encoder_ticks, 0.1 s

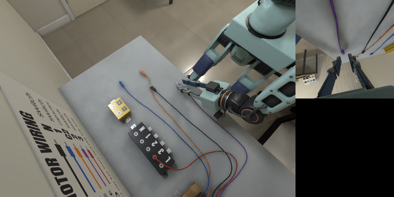R joints -29 49 -2 123 -61 58 -10, 383 -55 41, 6 -82 -57, 100 7 0, 29. Torso joints 355. Camera 691 84 620, -24 -31 -92, -76 65 -2
1718,2605,2029,3443,1358,2710,1939,29,355

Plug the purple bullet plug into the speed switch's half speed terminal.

1716,2633,2027,3434,1349,2698,1957,29,355
